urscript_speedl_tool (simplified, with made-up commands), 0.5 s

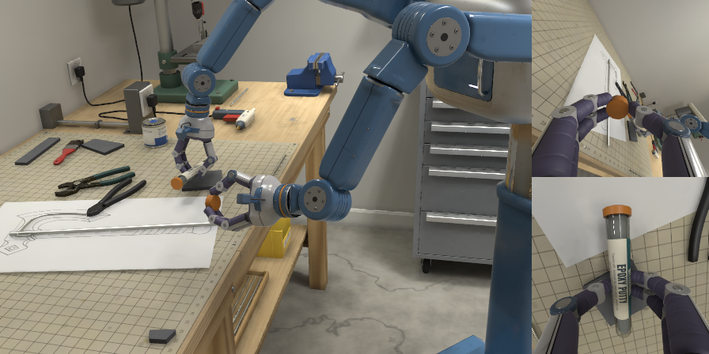R -216 629 1447, -14 99 -4, -92 -12 39, 21, tips 0 -18 145, 12 20 146, -12 20 146. L -124 526 1059, -84 20 50, 10 -85 52, 20, tips 0 17 145, 12 -19 146, -12 -21 147. Camera 680, -2 41 91, 100 6 0

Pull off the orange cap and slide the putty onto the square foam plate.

right: speedl(in_tool([-0.010, 0.005, -0.017, 0.00, 0.31, 0.03]), a=5)
right: rq_move(242)
right: set_thumb([0.000, 0.000, 0.000])
right: set_index([0.000, 0.000, 0.000])
right: set_middle([0.000, 0.000, 0.000])
left: speedl(in_tool([0.000, 0.000, 0.000, 0.00, 0.00, 0.00]), a=5)
left: rq_move(243)
left: set_thumb([0.000, 0.000, 0.000])
left: set_index([0.000, 0.000, 0.000])
left: set_middle([0.000, 0.000, 0.000])
